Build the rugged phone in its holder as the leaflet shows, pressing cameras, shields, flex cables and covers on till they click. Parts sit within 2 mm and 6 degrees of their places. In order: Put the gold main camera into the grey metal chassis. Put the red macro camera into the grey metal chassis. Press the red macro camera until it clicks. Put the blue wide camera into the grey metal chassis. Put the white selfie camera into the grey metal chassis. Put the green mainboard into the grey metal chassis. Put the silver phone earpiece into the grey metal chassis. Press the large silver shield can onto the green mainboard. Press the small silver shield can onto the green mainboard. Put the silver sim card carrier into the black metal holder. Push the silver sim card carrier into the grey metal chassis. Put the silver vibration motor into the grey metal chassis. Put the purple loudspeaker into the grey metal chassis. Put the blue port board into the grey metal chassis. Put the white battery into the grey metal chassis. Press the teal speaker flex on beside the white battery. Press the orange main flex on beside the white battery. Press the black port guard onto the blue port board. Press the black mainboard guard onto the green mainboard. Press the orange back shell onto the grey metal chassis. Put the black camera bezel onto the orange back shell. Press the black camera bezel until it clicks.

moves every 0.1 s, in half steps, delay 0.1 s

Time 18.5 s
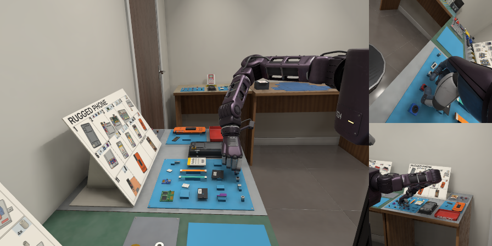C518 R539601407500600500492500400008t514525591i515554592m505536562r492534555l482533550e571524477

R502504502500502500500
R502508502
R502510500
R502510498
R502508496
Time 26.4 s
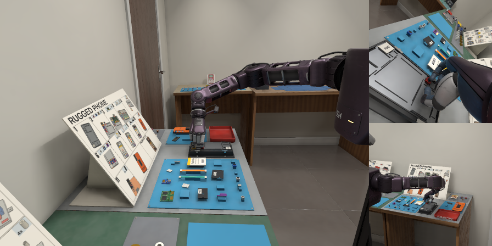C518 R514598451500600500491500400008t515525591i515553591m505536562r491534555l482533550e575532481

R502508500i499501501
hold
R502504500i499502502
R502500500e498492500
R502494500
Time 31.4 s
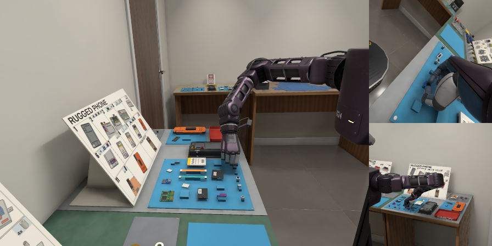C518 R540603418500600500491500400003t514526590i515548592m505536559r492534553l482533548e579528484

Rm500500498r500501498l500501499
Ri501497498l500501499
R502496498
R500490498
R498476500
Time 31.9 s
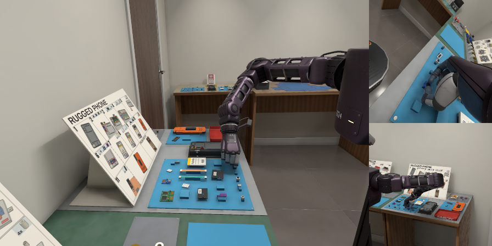C518 R540603418500600500491500400003t514526590i516547592m505537557r492534551l482534546e579528484

R494464504e504478504
R480458520
R459462540
R437476559500500498500
R424488573
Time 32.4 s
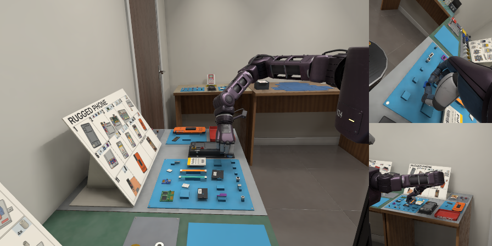C518 R535595424500600500491500400003t514526590i516547592m505537557r492535551l482534546e581524485

R416496579
R418498579e470516478
R428502570e470510474
R437504559
R452510544
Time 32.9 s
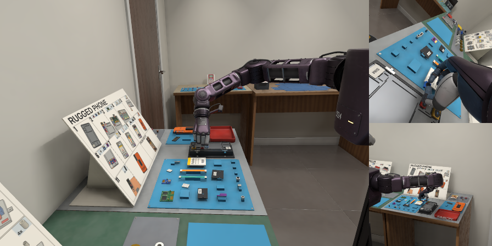C518 R516594442501600499491499400003t514526590i516547592m505537557r492535551l482534546e576528481

R466518531
R483514515
R494508504
hold
hold
hold
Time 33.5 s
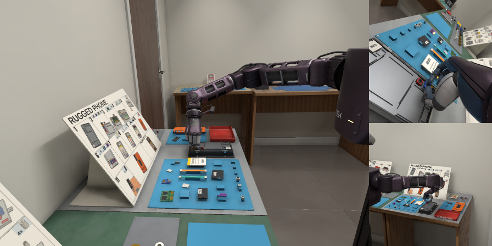C518 R510597448501600500491500400003t514526590i516547592m505537557r492535551l482534546e571532477

R500500498502510502500
R500502498502518502500
R502504498
R502504496500506500500
hold
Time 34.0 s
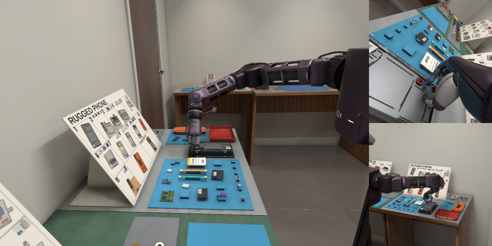C518 R510598448500600501484501401003t514526590i516547592m505537557r492535551l482534546e573532478

R500504498
R502506498
R502508498
hold
hold
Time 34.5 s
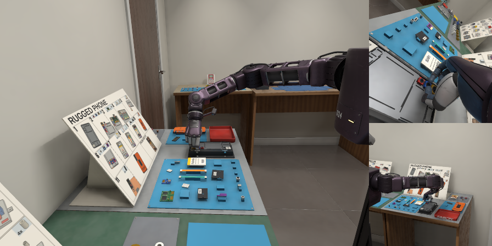C518 R510599448500600500483500401003t514526590i516548591m505537557r492535551l482534546e572532478

R502502498
R502500498t501502499i500498499
Rt500501500i500499500
Rt500499500i500501500
Rt500496500i500503500
Rt500495500i500505500
Rt500498500
hold
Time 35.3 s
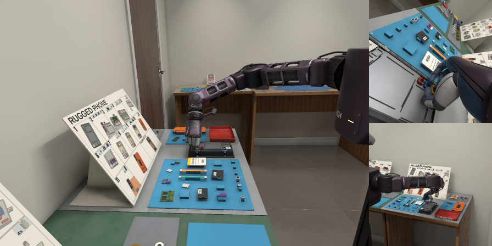C518 R510599448500600501483501401008t514523590i516550591m505537557r492535551l482534546e572532478

Ri499503500m500500502r500500502l500500501
Rt500501500m500500504r500499502l501499502
Rm500500504r500499503l501499503
Rm500500503r500500502
Rr500500502
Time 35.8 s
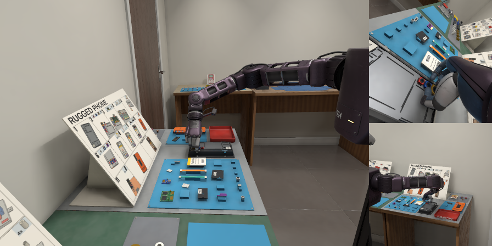C518 R510599448500600501483501401010t514523590i515555591m505536561r492534554l482533548e572532478

Rl500500501
Rm500500501r500500501l500500501
R504490496500502500500t500501500l500500501
R507480489500506500500
R514474475502516500500
R524480456502528500500
R534488445500538500500e530464528
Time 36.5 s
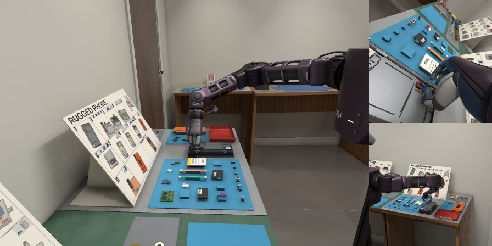C518 R511596446500600501479501402009t514524590i515555591m505536562r492534555l482533550e574530480

R535494443498542502500
R534496447500542502500
R530498451500542500500
R528498453500542500500e502466500
R526500456498542500500e500472498
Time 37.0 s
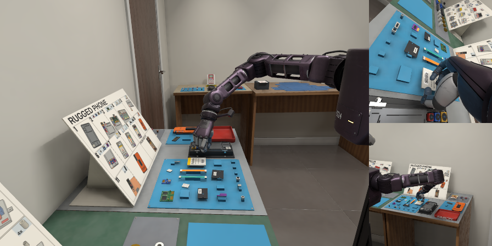C518 R518595434500600502448501414009t514524590i515555591m505536562r492534555l482533550e579521484

R528500455498542500500e500486498
R528500455498542498500e504518504
R526498456500542500500e509546509
R523498460500544500500
R523498460500544502500
